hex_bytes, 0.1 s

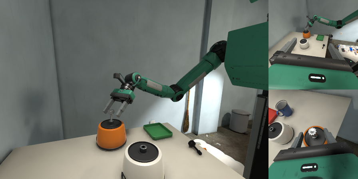R -98 206 540, -44 63 -64, -81 2 59, 70. L 362 -33 160, -60 25 76, 80 24 56, 110. Camera 348, 0 19 98, 100 -1 0

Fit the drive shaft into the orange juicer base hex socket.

8577FE6F68008008005CE800800800800800800000
